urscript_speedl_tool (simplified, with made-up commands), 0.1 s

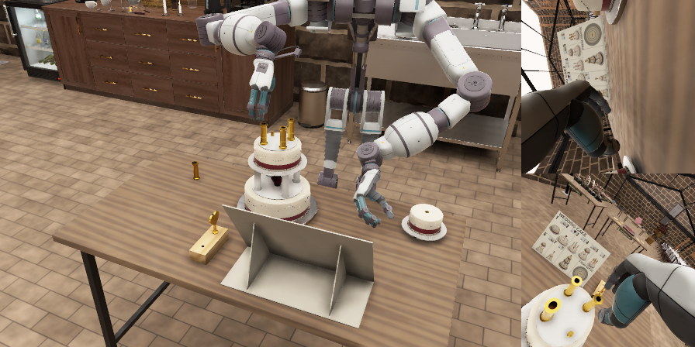R -4 600 1423, -8 100 -4, -30 -6 -95, 46, tips 21 25 153, 30 91 155, 5 92 155. L 403 935 1284, 49 50 -72, 79 9 60, 62, tips 21 -17 153, 30 -99 154, 5 -100 154. Base. Camera 1750, -1 51 86, 100 1 0

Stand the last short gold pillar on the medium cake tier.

right: speedl(in_tool([-0.169, -0.075, 0.131, 0.03, 0.01, 0.29]), a=5)
right: rq_move(155)
right: set_thumb([0.000, 0.000, 0.000])
right: set_index([0.000, 0.000, 0.000])
right: set_middle([0.000, 0.000, 0.000])
left: speedl(in_tool([0.000, 0.000, 0.000, 0.00, 0.00, 0.00]), a=5)
left: rq_move(122)
left: set_thumb([0.000, 0.000, 0.000])
left: set_index([0.000, 0.000, 0.000])
left: set_middle([0.000, 0.000, 0.000])
set_base([0.000, 0.000, 0.00])
